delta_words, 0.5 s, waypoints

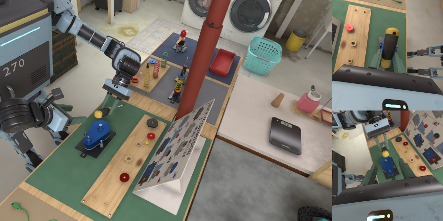R -210 597 517, 46 60 65, 81 3 -59, 60. L -133 715 661, -35 74 -57, -86 -1 51, 31. Base. Camera 884, 12 71 69, 99 -16 0

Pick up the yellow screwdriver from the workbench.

R left 3 up 9 tipaway 1 ccw 3 tipright 3 L left 24 up 62 near 64 tipnear 9 cw 3 tipleft 5 close 31 B499500500
